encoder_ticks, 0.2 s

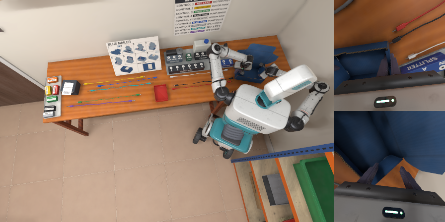R joints 96 19 -105 102 -121 76 24, 550 -42 871, 56 -2 -83, 76 -39 52, 80. L joints 104 36 -115 109 -95 70 88, 466 163 831, 17 5 -98, -26 97 0, 9. Torso joints 303. Base. Camera -551 351 2217, 28 14 -95, 44 -90 0
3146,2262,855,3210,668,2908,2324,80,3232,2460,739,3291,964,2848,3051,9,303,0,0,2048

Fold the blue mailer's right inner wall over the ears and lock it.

3179,2203,813,3175,681,2917,2157,83,3229,2459,737,3290,962,2844,3053,0,300,0,0,2048
